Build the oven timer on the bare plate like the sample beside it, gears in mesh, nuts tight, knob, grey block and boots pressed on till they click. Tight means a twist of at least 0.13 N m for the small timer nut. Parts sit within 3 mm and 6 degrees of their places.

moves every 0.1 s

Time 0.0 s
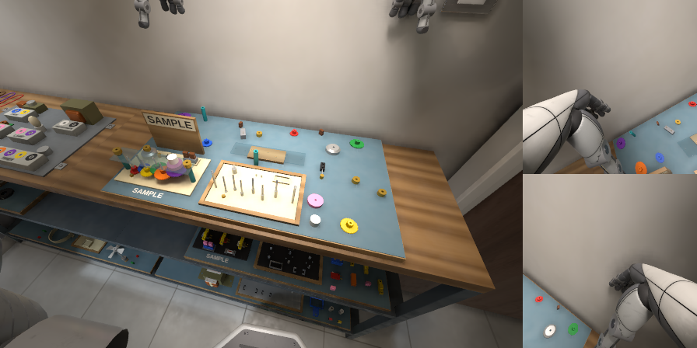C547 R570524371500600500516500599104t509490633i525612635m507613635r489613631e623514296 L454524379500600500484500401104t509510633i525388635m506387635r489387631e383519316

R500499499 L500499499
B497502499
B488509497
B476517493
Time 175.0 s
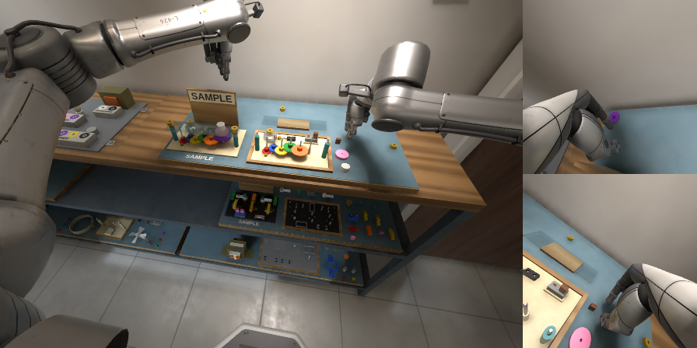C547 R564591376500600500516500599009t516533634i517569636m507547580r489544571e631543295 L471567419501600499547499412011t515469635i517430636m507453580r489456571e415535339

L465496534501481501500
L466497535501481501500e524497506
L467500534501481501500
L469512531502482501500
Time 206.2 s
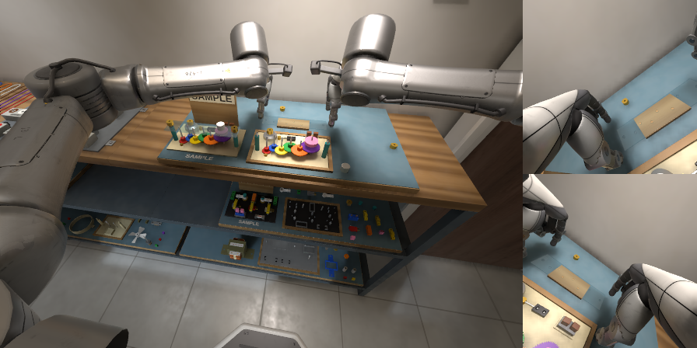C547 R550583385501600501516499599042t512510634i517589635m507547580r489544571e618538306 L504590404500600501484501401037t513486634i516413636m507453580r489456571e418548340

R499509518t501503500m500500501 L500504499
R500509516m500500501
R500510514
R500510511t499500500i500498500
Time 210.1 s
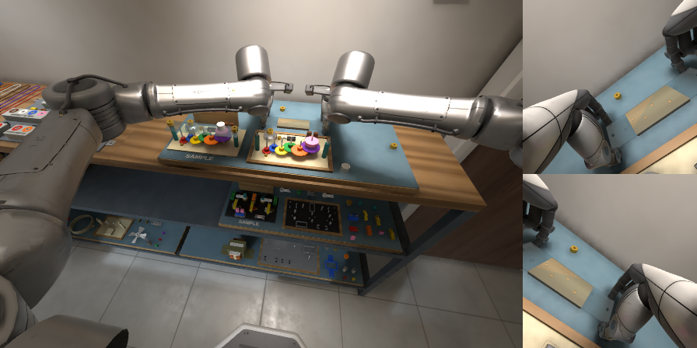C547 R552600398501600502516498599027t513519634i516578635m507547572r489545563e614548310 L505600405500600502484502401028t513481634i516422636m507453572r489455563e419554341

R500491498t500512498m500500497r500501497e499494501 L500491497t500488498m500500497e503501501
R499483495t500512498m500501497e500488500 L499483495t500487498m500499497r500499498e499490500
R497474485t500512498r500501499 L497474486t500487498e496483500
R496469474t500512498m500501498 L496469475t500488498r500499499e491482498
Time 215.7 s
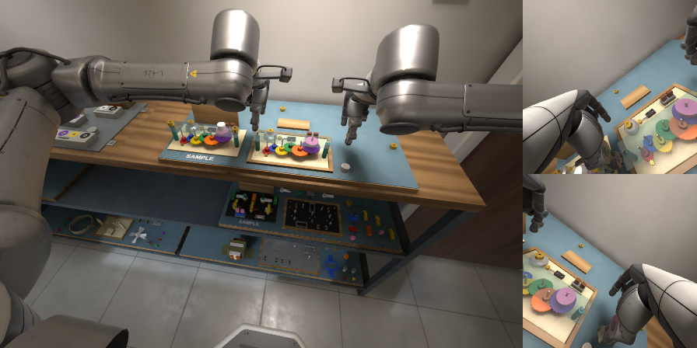C547 R558581363501600502516498599039t512513634i516589635m507547580r489543571e631534295 L501578377500600502481502402039t512487634i516411636m507453580r489457571e407542337

R527508502 L511493533500505500500
R513507501 L507505525500504500500
L502511513
R499499499500501500500 L500509504
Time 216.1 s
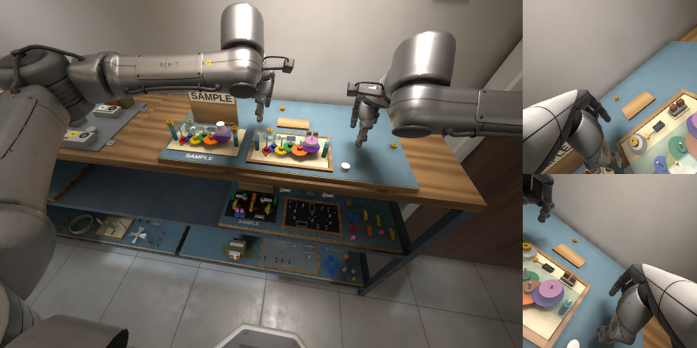C547 R562583364500600502516498599039t512513634i516589635m507547580r489543571e635536290 L504580385500600501476501403039t512487634i516411636m507453580r489457571e411542338

hold
R500499499500500500500
R500499499
hold
Lt500502500i500497500
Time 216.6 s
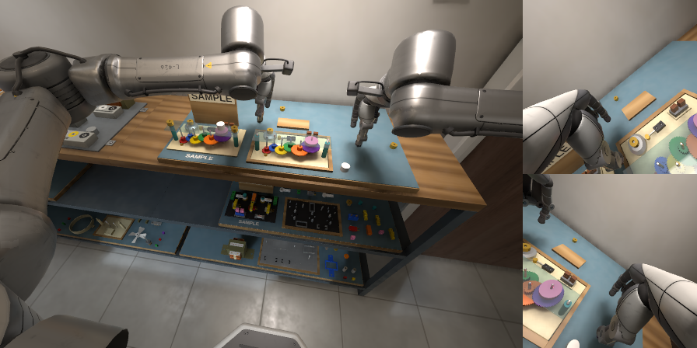C547 R562583364500600502516498599039t512513634i516589635m507547580r489543571e635536290 L504581386500600501476501403039t512487634i516411636m507453580r489457571e411543338

Lt499509501i500489501
Lt497517500i500482500
Lt497519499i500482498
Lt498514498
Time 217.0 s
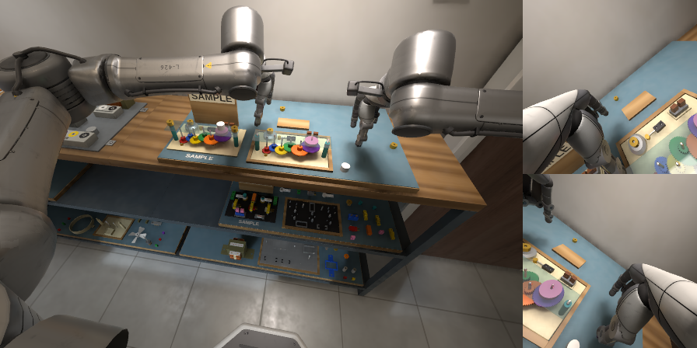C547 R562583364500600502516498599039t512513634i516589635m507547580r489543571e635536290 L504581386500600501477501403065t510503635i516392636m507453580r489457571e411543338

hold
Li500497499
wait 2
Rt500497501i500503501
Rt498491501i499511501
Rt497483500i500518500
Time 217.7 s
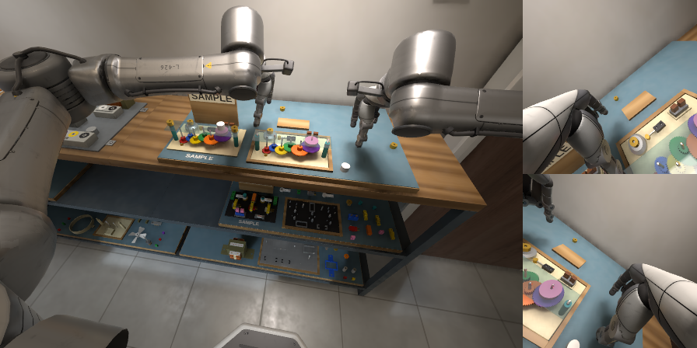C547 R562583364500600502516498599045t512509635i516593636m507547580r489543571e635536290 L504581386500600501477501403073t509510633i516389635m507453580r489457571e411543338

Rt497481498i500518498
Rt498486498i501512498
hold
hold
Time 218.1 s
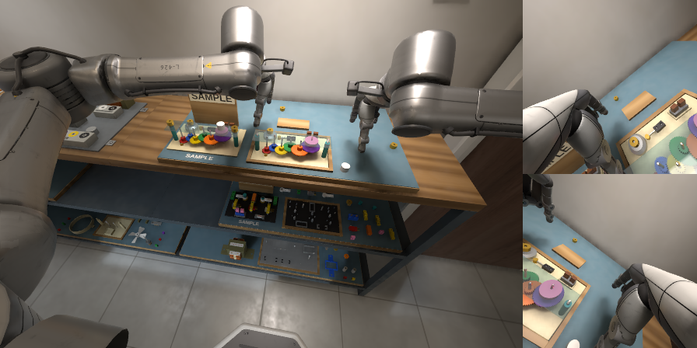C547 R562583364500600502516498599074t509490633i517613634m507547580r489543571e635536290 L504581386500600501477501403073t509510633i516389635m507453580r489457571e411543338

hold
R502500499t501505501i500498501 L500497500t500496501i500502501
R505500500t501509501i499495501 L501495502500501500500t501493501i500505501
R508500500t502511501i500492501 L502495505t501490501i500508501
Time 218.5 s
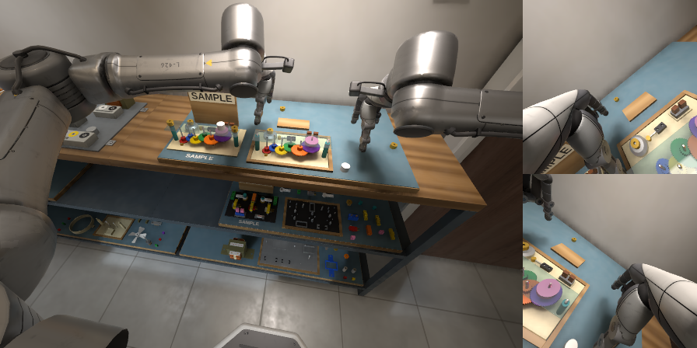C547 R564583364500600502516498599064t510497634i516606636m507547580r489543571e636536289 L504580387500600501476501403065t510505634i516394636m507453580r489457571e411542338

R510500500t502510500i500492500 L502496508500501500500t502490500i500510500
R512501500t502510499i500495499 L503498510500502500500t502491500i500510500
R513501501t502510495i500496498e505498493 L504500512t502491497i500509497
R514501501499500500500t503510492i500495499 L504502514500502500500t502491494i500509493
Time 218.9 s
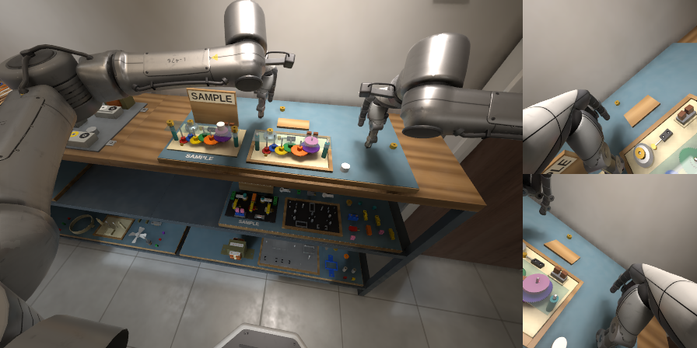C547 R569584365500600502516498599046t512511631i516598635m507547580r489543571e638536286 L506580392500600501474500404046t512492633i516407634m507453580r489457571e413543339

R515501501t503510490i500493496 L504502515500502500500t502490491i500510490
R517502501t502510493i500491493 L505503516501502500500t502490491i500509491
R517502501t502510496i500490490 L505503516501502499500t502490494i500509495
R517502501t501507499i500490492 L505504515500503499500t502491497i501510498
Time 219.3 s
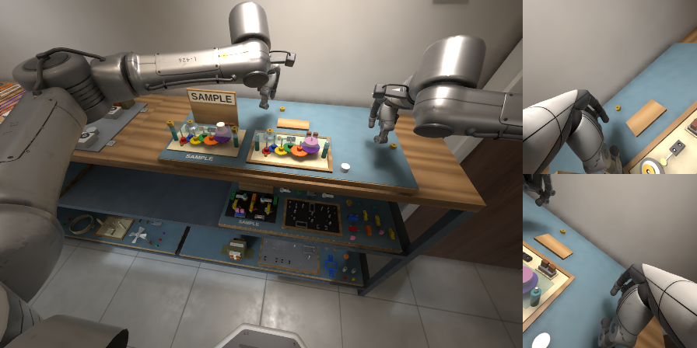C547 R576586366500600501516499599026t515523622i516585626m507547580r489543571e641536282 L508582399500600500470500404026t515479623i517420624m507453580r489457571e417544340

R516501501i501490495 L504504515500503500500i501508500
R516501501i501490499 L504504515t501496500i501505500
R517502501t500501500i500494500 L504504516501502500500t500497500
R517502501t500502500i500496500 L504504516501502500500t498507501i500502499
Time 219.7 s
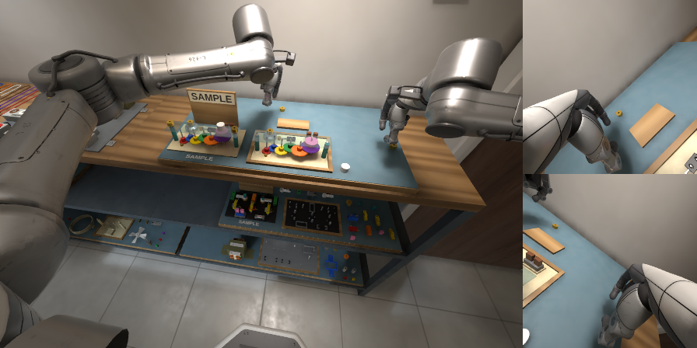C547 R584587366500600501516499599019t516525622i517574624m507547580r489543571e644536278 L510584406500600500467500406018t516474622i518426624m507453580r489457571e421545342

R516501502t499494501 L504504515500502500500t499501499i500505498m500500499r500500499
R517501501t500500499i501495498m500500499r500500499 L504504515500502499500t500499500i500501500m499500500r500500501
R517502501i500499500m500500501r500500501 L504505515500503499500t501493499i500502500r500500499
R516502501500500500500t501507498i501497499m500500499r500500499 L504505515t501491499i501504499m500500497r500500497
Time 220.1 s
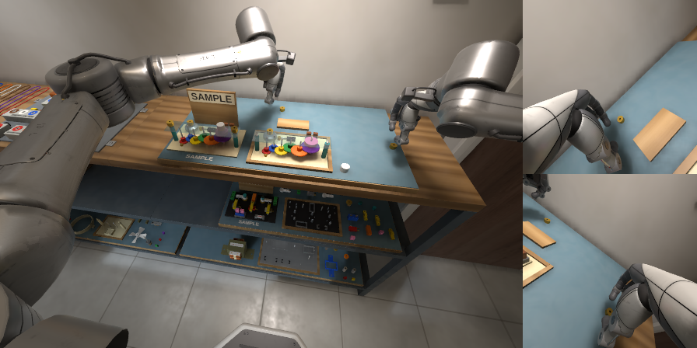C547 R591588367500600501516499599018t516525622i518572623m507547580r489543571e646537274 L512586413500600499463499407016t516473622i518429623m506453580r489457571e425547343

R516502501t501508499i501495499m500500497r500501497 L504504516501502500500t501498500i500498500m500500501r500500501
R515502501t500509498i501492497r500500497 L505504515501502500500r500500502
R515503501t500499501i499504501m500500502r500500502e501502497 L503505514501502500500m500500502r500500502e514500502
R513502501m500500502e501498497 L503505511500502500500
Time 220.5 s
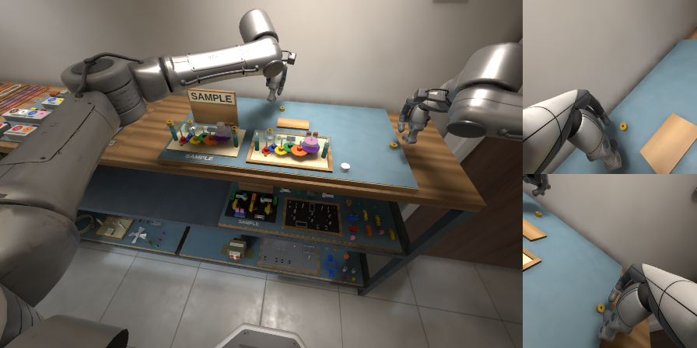C547 R598589368500600500516500599011t517531621i518569623m507547579r489543570e647537270 L514588419500600500461500408016t516472622i518427623m506453580r489457572e431547344

R511502500500500500500m500500502 L502504510
R508502500m500500501 L502504508501501500500
R507504500 L501505506501501500500
R504503500 L500504504
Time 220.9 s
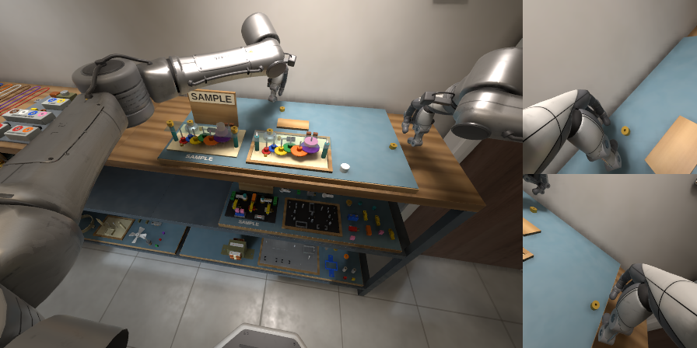C547 R602591369500600500516500599016t516528622i517574624m507547580r489544572e648537268 L515591423500600500459500409016t516472622i518427623m507453580r489457571e434548344

R502503500 L499504502
L499502500
hold
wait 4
L498499499
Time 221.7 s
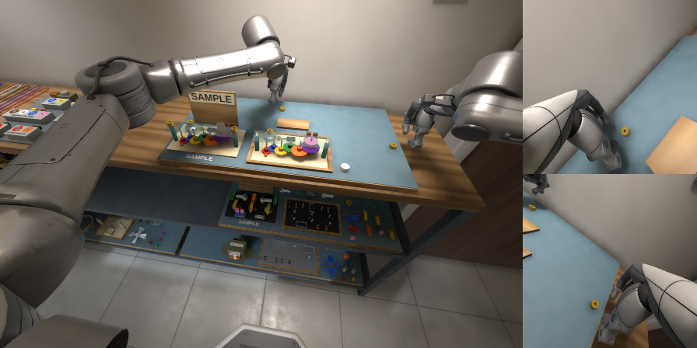C547 R602592369500600500516500599016t516528622i517574624m507547580r489544572e648537268 L515592424500600500459500409016t516472622i518427623m507453580r489457571e435549344

R498499499
hold
hold
hold
R493504504 L507506499
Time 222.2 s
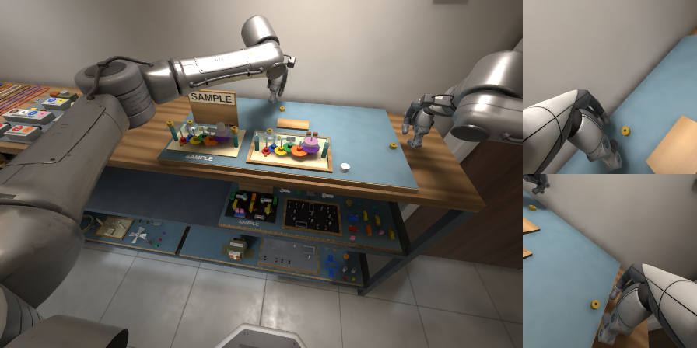C547 R602592369500600500516500599016t516528622i517574624m507547580r489544572e648537268 L515592424500600500459500409016t516472622i518427623m507453580r489457571e435549344

R487511509 L514512499
R489517509 L512518500500501500500
R495519504 L505519500
R498518500 L500519498
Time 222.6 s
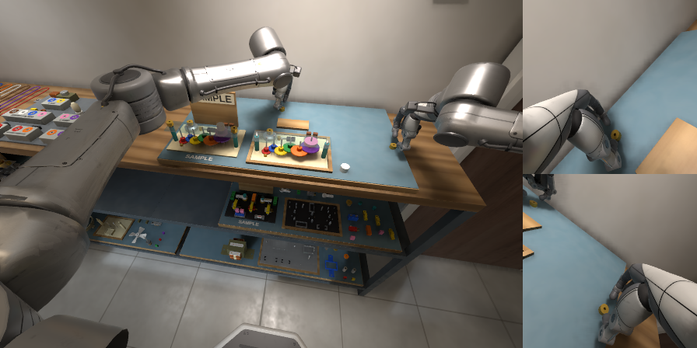C547 R599599372500600500516500599016t516528622i517574624m507547580r489544572e646542273 L520599424499600500459499409016t516472622i518427623m507453580r489457571e439553344

R498516498 L499515498
R499509498500500500500 L499510499
R499503499
hold
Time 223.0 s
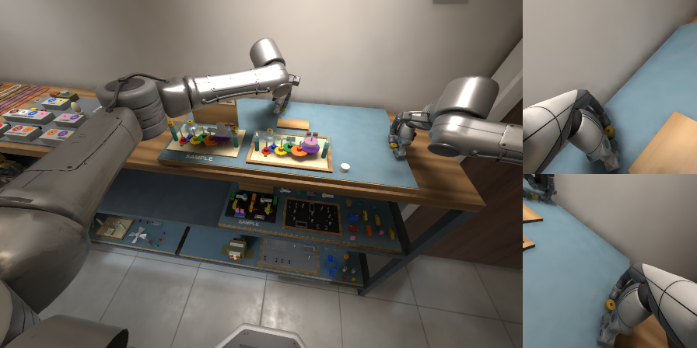C547 R599603372500600500516500599016t516528622i517573623m507547580r489544572e647544273 L520604424500600500459500409016t516472622i518427623m507453580r489457571e439556344

Rt500502500i500498500 Lt500498500i499501501
Rt501505500i501495500 Lt501495500i500504501
Lt501495500
Rt501505500i501495500 Lt501495500i501505500
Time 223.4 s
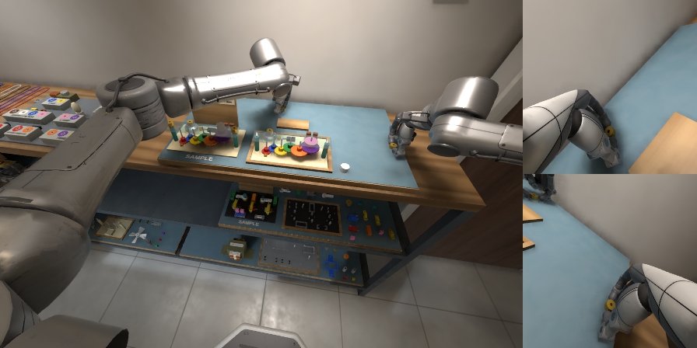C547 R599604372500600500516500599010t517532622i518570623m507547580r489544572e647544273 L520603424500600500459500409010t517468622i518429624m507453580r489457571e439556344

Rt501505500i500495500 Lt501495500i501506500
Rt501505500 Lt501495500i501506500
Rt501505500i500495500 Lt501495500i501506500
Rt500502499i500497499r500500499 Lt500498499i500503498
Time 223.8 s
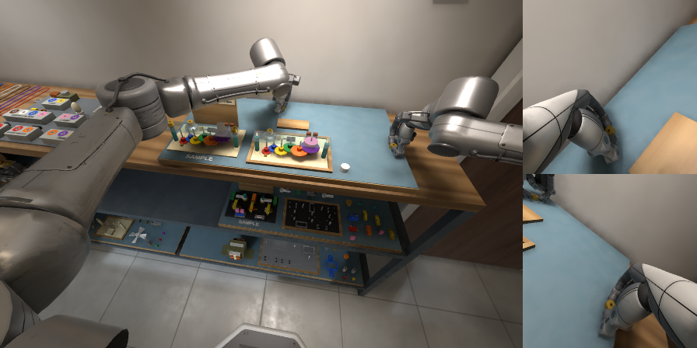C547 R599603372500600500516500599005t517536623i518568624m507547580r489544572e647544273 L520603424500600500459500409005t517464623i519432625m507453580r489457571e439556344

Rt500505498i501494497m500500497r500500497 Lt500496498i500506497m500500498r500500498
Rt501508497i502491496 Lt500493497i501509495m500500496r500500497
Rt500508497m500500496r500500497 Lt501492497r500500497
Rt500508498m500500497r500500497 Lt500492498m500500497r500500497
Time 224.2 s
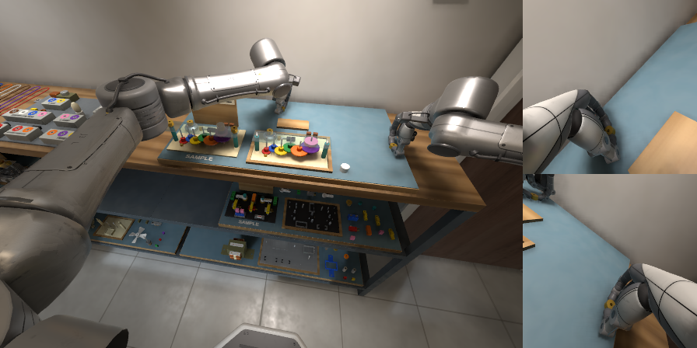C547 R599604372500600500516500599004t517537622i519566623m507547576r489544568e647544273 L520604424500600500459500409004t517463622i518434623m507453576r489457568e439556344

Rt500508498i501492497m500500497r500500497 Lt500492497i501508497m500500497r500500497
Rt500508498m500500497r500500497 Lt500492497m500500497r500500497
Rt500508497m500500497r500501497 Lt500492497m500500497r500500497
Lt500492498m500500497r500499497
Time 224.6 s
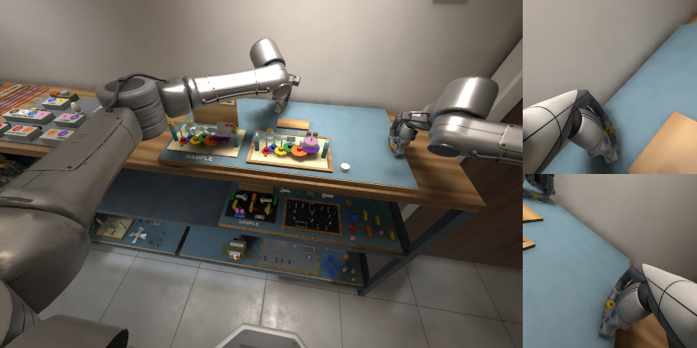C547 R599604372500600500516500599004t517537622i518566623m507547572r489544564e647544273 L520604424500600500459500409004t517463621i518434623m507453572r489457564e439556344

R499497499t500508497m500500497r500501497 L499497498
R497489499 L498488496t500492498m500500497r500499497
R493479498500499500500t500508498m500501497r500501498 L496478492
R480472495500496500500 L491472479500502500500
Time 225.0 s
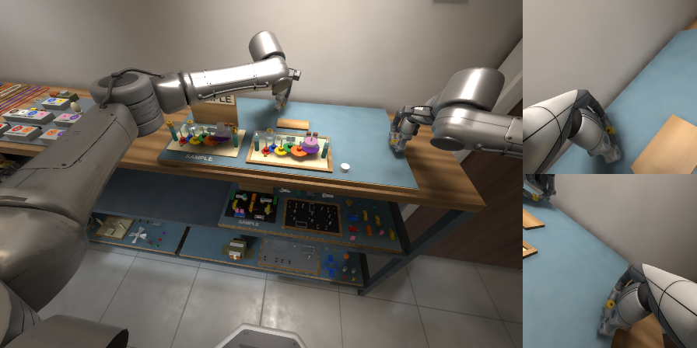C547 R597598371500600500515500599004t517537622i518566623m507548569r489545561e646542273 L519598421500600500458500409004t517463622i518433623m507453569r489455561e437554344

R467470492500492500500e493486510 L485472465500503500500t500492497m500499499r500498499e469486496
R457475490500490499500t500508498m500501499r500501499e491488514 L481477456499504500500t500492497e462488493
R452481490500489499500t500508497e489493518 L479482452499504500500t500492498m500498499e461491492
R451486490500489500500t500508497e488497520 L480486450499505500500t500492498e462494490
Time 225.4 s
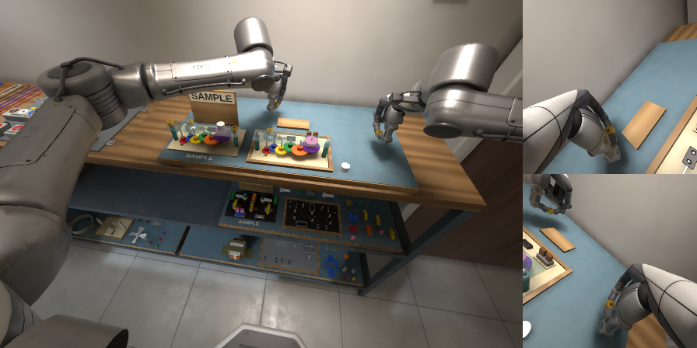C547 R579588368501600500500500600004t517537622i518567623m507549568r489546560e644537278 L512588403500600501453501412004t517463622i518433623m507451568r489454560e422548342

R451487490500489501500t500508497e487498521 L480487450499505500500t500492498e464493488
R450487489500488501500t500508498e485497522 L480488449498505500500t500492497
R450488489499488500500t500508498e484496523 L480488449498505500500t500492497
R451489489500489500500t500508498e480497525 L480490450499504501500t500492497
